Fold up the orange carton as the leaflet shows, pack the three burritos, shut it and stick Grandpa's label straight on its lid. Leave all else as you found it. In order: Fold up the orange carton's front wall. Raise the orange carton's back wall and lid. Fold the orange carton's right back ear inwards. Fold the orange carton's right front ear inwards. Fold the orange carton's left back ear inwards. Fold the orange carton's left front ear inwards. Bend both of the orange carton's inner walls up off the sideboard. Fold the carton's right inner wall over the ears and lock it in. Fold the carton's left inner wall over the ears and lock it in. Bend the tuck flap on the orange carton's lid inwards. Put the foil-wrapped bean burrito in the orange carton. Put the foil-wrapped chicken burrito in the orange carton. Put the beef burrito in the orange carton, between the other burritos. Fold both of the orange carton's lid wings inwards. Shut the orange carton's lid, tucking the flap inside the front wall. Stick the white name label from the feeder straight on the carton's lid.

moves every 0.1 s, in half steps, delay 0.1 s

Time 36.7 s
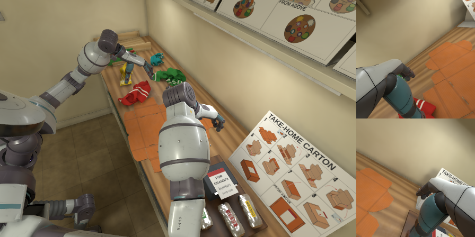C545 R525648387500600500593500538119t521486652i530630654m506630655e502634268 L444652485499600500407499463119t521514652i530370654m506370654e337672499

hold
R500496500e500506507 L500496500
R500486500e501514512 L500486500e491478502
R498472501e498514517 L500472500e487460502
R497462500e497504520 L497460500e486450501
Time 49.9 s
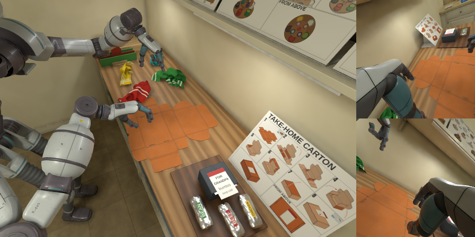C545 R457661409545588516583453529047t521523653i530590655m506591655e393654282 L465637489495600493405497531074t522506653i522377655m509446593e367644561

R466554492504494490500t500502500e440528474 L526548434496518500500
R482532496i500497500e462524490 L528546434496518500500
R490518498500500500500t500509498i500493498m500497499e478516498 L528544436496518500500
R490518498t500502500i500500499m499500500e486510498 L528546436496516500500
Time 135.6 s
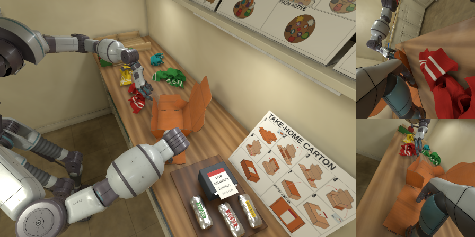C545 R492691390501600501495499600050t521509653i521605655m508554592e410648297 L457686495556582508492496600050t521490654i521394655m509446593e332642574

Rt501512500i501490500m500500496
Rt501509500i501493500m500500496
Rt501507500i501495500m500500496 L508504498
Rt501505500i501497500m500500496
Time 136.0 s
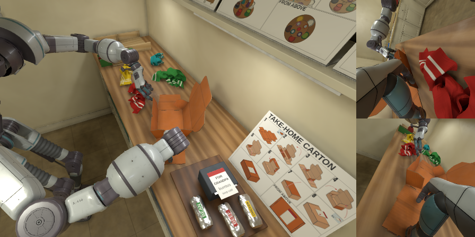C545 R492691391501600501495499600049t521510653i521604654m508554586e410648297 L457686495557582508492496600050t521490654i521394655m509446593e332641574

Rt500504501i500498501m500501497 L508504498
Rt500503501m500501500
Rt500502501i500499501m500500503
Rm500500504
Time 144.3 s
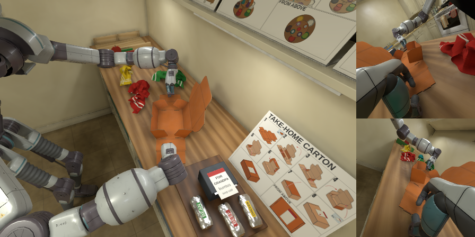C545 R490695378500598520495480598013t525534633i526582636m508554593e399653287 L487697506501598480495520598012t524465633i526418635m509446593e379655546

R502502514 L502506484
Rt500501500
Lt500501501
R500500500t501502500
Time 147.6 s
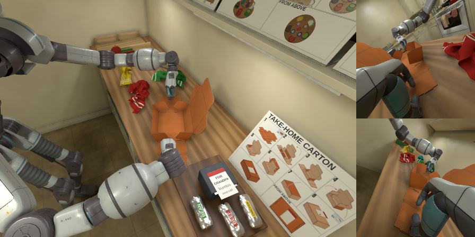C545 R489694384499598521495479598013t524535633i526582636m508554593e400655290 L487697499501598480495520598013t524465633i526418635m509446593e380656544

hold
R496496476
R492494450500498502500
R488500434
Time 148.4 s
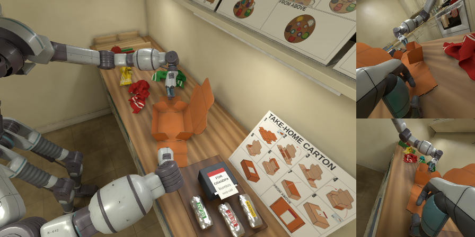C545 R487695372498598521494479598013t524535633i526582636m508554593e395652283 L487697499501598480495520598014t524466633i526418635m509446593e380656544

hold
hold
R502504498
R502508500
R500510500 Lt500499500
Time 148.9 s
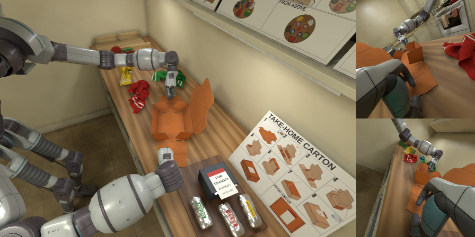C545 R487695372498598521494479598013t524535633i526582636m508554593e395652283 L487697499501598480495520598013t524466634i526418635m509446593e380656544

R500508500
R502508500
R502508500
R500508500
Rt500499501
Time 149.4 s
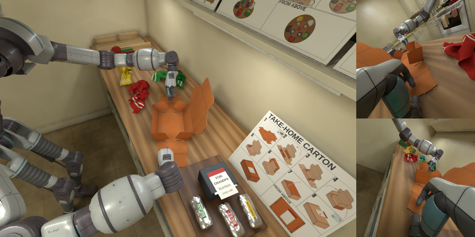C545 R487696371498598520494480598012t524536633i526582636m508554593e395653284 L487697499501598480495520598013t524466633i526418635m509446593e380656544

Rt500498501
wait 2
R500508506
R500508512t500497502
R500508516
R500508516
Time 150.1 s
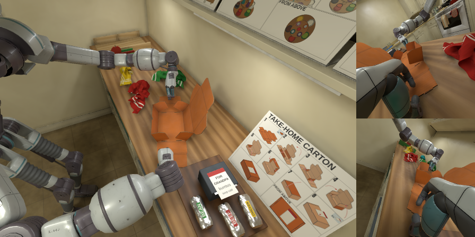C545 R486696372498598520494480598013t524535633i526582636m508554593e395653284 L487697499501598480495520598013t524466633i526418635m509446593e380656544

R500510512
hold
R500510506t500500501
Lt501498500
hold
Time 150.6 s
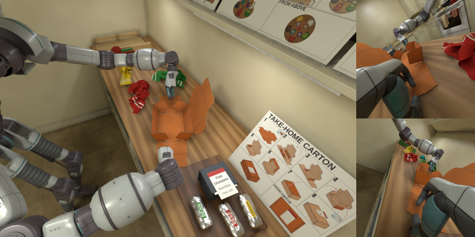C545 R486696374498598520494480598014t524533633i526582636m508554593e396653284 L487697499501598480495520598013t524466633i526418635m509446593e380656544

R500510512t501501501
R500510516
hold
Rt500504500 Lt501497500
hold
Rt500505499 Lt501496499
R500512512t500506499
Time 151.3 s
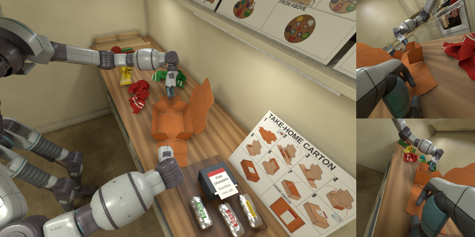C545 R486696374499598520494480598016t524531634i526582636m508554593e396653285 L487697499501598480495520598014t524466633i526418635m509446593e380656544

R500508512t500507499 L502504492
R498500514t500507499 L502496486
R498492514t500508498 L502490484
R498484516t500510497 L500482484t501494498
R498476518 L500476482t500493497
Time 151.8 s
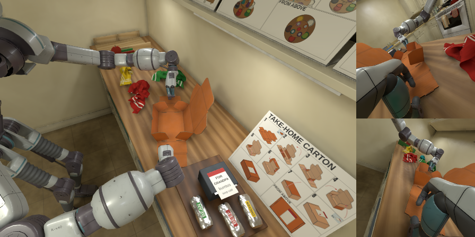C545 R486695375498598520494480598018t525529636i526582636m508554593e396653285 L487696498501598480494520598016t525469635i526418635m509446593e380656544

R498470522502498500500t499513495 L500472478
R498470528 L500472474
R498472532 L500474470t500491496
R498474538 L502478464
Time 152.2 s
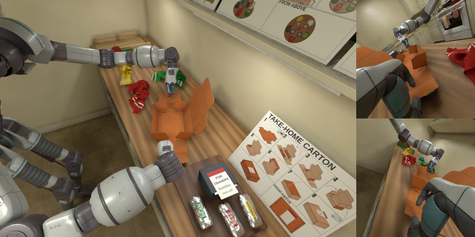C545 R486688377499598520494480598018t524529635i526582636m508554593e397651285 L487689497502598480494520598017t524470635i526418635m509446593e381655545

R498478544 L502482460
R498484550e518498516 L504486454
R500490552 L504492452t502493498
R500496554 L506496450e510502490
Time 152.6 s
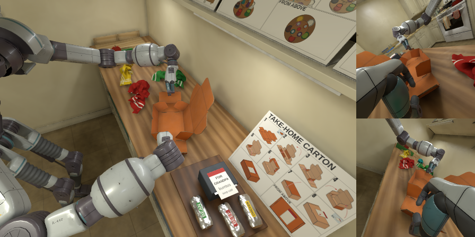C545 R486680384499598520494480598008t523539629i526582636m508554593e400649286 L487682490502598480494520598012t523465630i526418635m509446593e382654544

R500498552t500500503 L504498450
R498500550t500496504 L504502452t502500502
R498504544t499494503 L502506456t502502502
R498508536t499492503 L502506464t502504504
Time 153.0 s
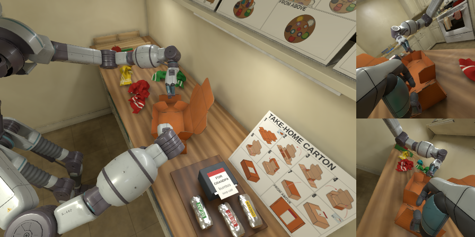C545 R485679394498598520493480598004t524543630i526582636m508554593e404650291 L488681481501598480495520598007t524459629i526418635m509446593e385654542

R500508526t499492503 L500508474t502505504
R500506514t500492504 L500508486t501505504
R502506502t500492504 L500506498t501506504
R504502474t500493504 L498498526
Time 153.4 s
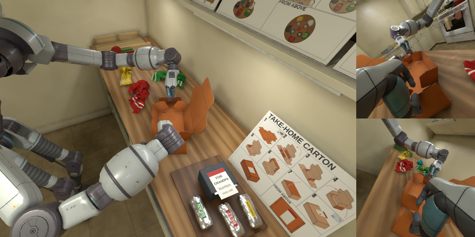C545 R485679398498598520493479598010t524538631i526582636m508554593e406651294 L489681476501598479495521598009t525462631i526418635m509446593e386655540

R510498448502500500500t500493504 L496490552500496500500t500506504
R524496428508500500500e482490472 L496482552502484502500t500506504
R536494420516500502500t500499500 L494474536502472502500t500505503
R547496414520500502500t500502499 L494466526504466502500t499500500
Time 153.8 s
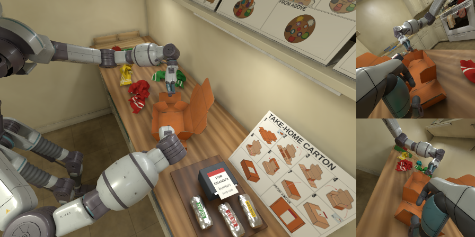C545 R488678387498597524493476597017t524531635i526582636m508554593e403650290 L488678485502598481487520597015t525467635i526418635m509446593e383653544

R544500418518500502500t500504498 L494464526504464502500t499498498
R530500450510500500500 L494462524504464500500t499497498
R512500482 L494462524504462500500e462478540
L494462524504464500500e466476538
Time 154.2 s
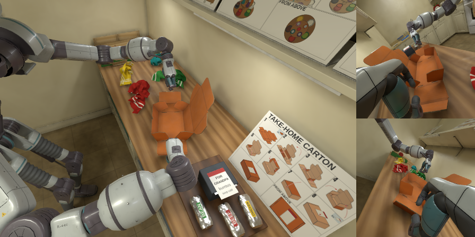C545 R496678374498594535494465594014t524534634i526582636m508554593e401651289 L487670490506599485462516591014t524466634i526418635m509446593e375651552

L494466524504466500500
R498502502500500500500 L496480514502478500500
L500492504
hold
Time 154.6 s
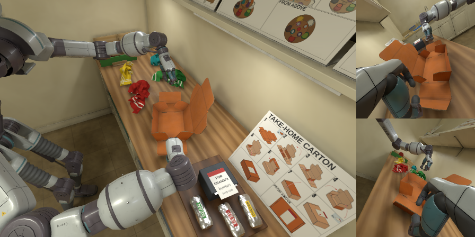C545 R496677375498594534493466594013t524534633i526582636m508554593e402650289 L486664494508599489445514582013t524466634i526418635m509446593e369647558

hold
hold
R500500500
L498500500
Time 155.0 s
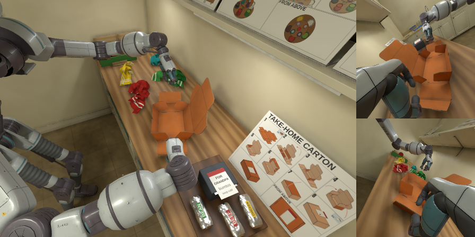C545 R496678375498594534493466594013t524534633i526582636m508554593e402651289 L486665494508599489445514582013t524466634i526418635m509446593e369647558

hold
hold
L500502502
Lt500503504i499495507m500500505
Lt500516515i499480517m499496524
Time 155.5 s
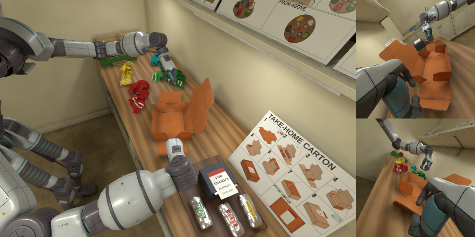C545 R496678374498594534493466594013t524534633i526582636m508554593e402651289 L486665494508599489445514582013t524466634i526418635m509446593e369647558

Lt500533519i501463518m497471550
Lt501541514i503463511m497442553
Lt500532505i505473502m498430536
Lt497518499
